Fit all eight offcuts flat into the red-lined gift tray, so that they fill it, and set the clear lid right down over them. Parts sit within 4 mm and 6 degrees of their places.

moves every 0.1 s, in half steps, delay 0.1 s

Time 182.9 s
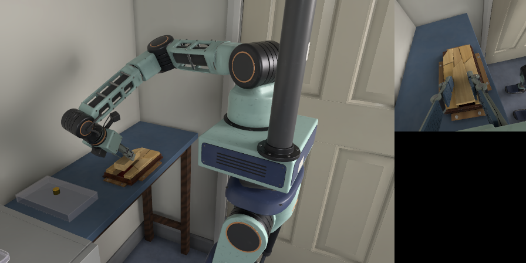C524 R438634490526571565593500464036e475547503

hold
hold
hold
hold
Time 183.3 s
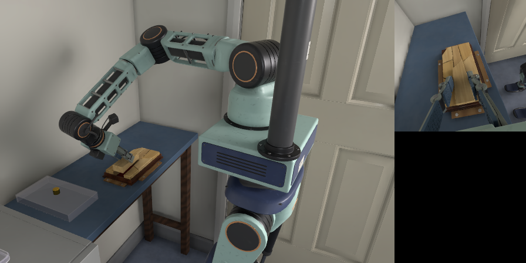C524 R438635489526571565593500463036e471539499

hold
R501502502
R502504504
R502508504
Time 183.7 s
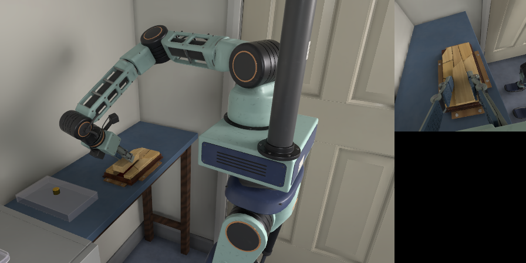C524 R438635490526572565593500463036e471539499

R499510503498502501500
R498510501
R499510498500500500500
R500512500
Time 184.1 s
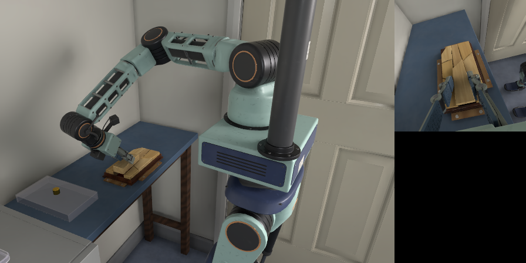C524 R438637490527572564592499462036e471540499

R500512500
R500510500
R500510500
R500508500
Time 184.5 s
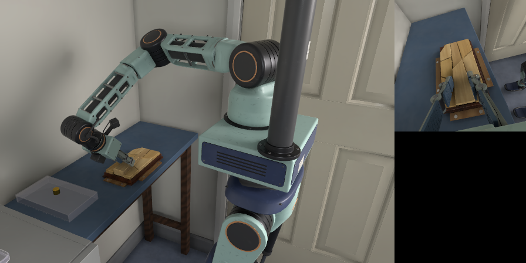C524 R438639490527572564593500462036e471541499

hold
R502504499
R502506499
hold
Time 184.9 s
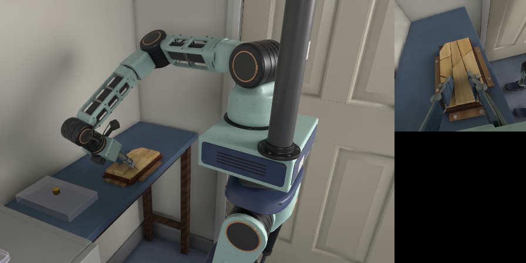C524 R438641490527572564593500462036e471542498

hold
R500500500500500500500
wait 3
R500500500500500500511
hold
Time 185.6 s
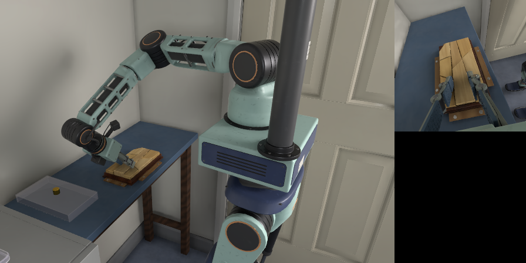C524 R438641490526572565593500462036e470542498

hold
hold
hold
hold
R494482496499496498500
